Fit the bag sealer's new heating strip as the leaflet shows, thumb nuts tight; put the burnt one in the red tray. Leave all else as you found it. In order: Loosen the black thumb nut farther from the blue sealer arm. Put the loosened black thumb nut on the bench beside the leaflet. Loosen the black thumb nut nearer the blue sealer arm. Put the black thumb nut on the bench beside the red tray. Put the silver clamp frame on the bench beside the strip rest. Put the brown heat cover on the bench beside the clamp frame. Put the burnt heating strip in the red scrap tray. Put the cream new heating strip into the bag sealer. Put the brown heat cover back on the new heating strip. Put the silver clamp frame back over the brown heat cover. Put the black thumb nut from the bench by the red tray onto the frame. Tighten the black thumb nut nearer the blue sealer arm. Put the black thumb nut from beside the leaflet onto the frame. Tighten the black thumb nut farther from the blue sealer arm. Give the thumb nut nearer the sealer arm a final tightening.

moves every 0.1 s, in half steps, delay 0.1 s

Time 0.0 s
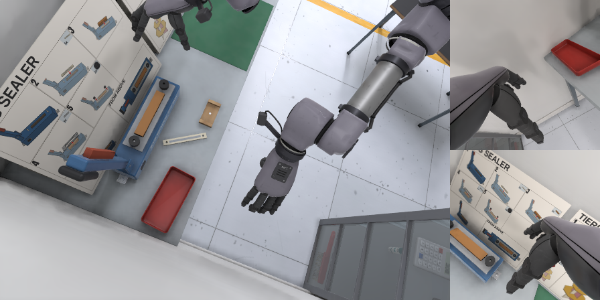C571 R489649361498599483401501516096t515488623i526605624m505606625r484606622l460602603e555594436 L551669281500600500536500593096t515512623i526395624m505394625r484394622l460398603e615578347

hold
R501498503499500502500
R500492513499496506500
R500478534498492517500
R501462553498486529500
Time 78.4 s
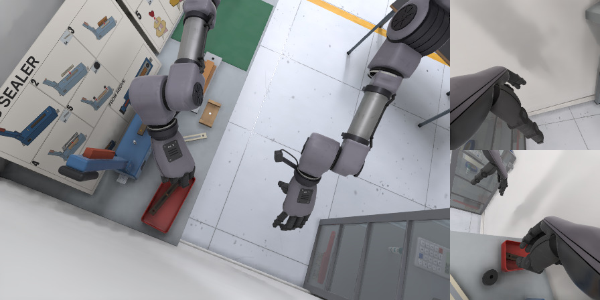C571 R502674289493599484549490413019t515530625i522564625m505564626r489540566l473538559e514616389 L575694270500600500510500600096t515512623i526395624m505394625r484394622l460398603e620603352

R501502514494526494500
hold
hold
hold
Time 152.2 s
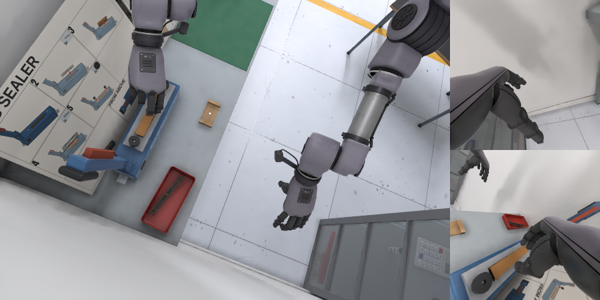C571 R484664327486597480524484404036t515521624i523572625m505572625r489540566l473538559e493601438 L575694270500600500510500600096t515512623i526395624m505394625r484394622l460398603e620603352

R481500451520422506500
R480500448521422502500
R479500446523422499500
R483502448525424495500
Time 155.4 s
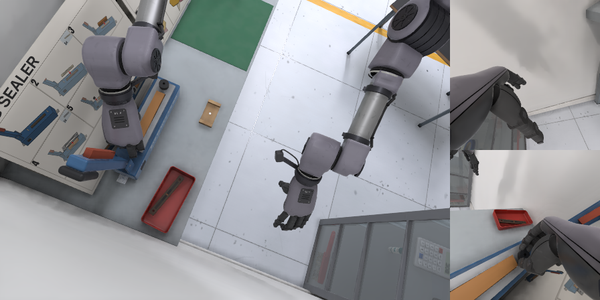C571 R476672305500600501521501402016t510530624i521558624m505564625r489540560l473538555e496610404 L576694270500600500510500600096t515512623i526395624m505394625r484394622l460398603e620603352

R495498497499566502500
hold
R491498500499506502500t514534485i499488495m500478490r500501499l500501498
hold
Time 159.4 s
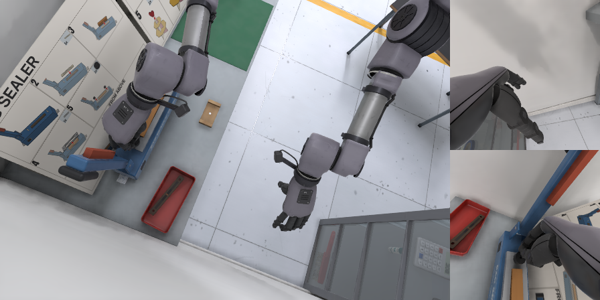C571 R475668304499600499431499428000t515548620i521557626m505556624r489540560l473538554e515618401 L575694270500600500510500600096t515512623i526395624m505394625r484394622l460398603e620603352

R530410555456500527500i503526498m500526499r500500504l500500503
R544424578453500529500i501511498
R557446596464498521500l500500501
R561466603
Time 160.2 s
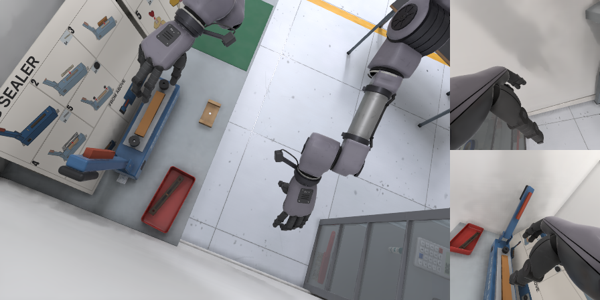C571 R489647329478591466435460435080t515499624i525594625m505594625r489540566l473537560e528612443 L575694270500600500510500600096t515512623i526395624m505394625r484394622l460398603e620603352

hold
hold
hold
hold
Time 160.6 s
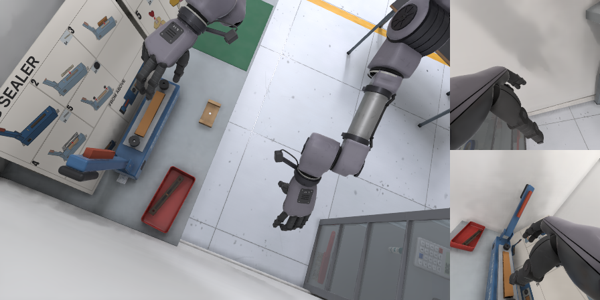C571 R491648331479592466435461435080t515499624i525594625m505594625r489540566l473537560e529611444 L575694270500600500510500600096t515512623i526395624m505394625r484394622l460398603e620603352

hold
hold
hold
hold
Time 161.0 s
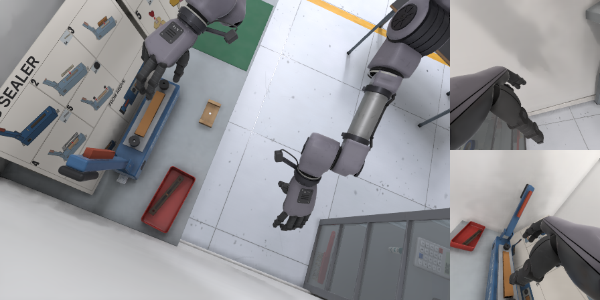C571 R491648331479592466435461435080t515499624i525594625m505594625r489540566l473537560e529611444 L575694270500600500510500600096t515512623i526395624m505394625r484394622l460398603e620603352

hold
hold
hold
hold
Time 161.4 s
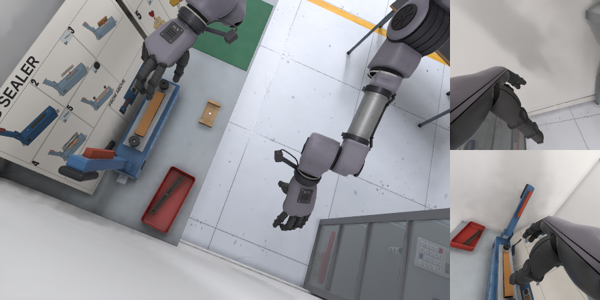C571 R491648331479592466435461435080t515499624i525594625m505594625r489540566l473537560e529611444 L575694270500600500510500600096t515512623i526395624m505394625r484394622l460398603e620603352

done
